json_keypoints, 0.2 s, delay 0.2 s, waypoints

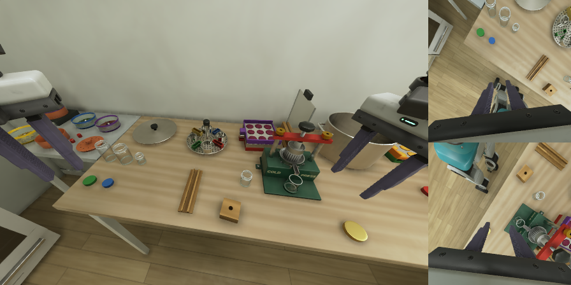R 334 -301 238, 0 0 -100, 96 28 0, 56. L 333 301 277, 0 0 -100, 57 -82 0, 36. Base. Head 0 41. Camera 154 0 502, 75 0 -66, 0 -100 0
{"right": {"points": [333.7, -300.6, 358.0, 297.3, -311.5, 237.9, 370.4, -289.8, 238.0]}, "left": {"points": [332.4, 301.4, 397.2, 348.8, 278.5, 277.2, 316.9, 324.4, 277.1]}, "base": [0.0, 0.0, 0.000], "head": [0.001, 0.722]}

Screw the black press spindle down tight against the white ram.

{"done": true}
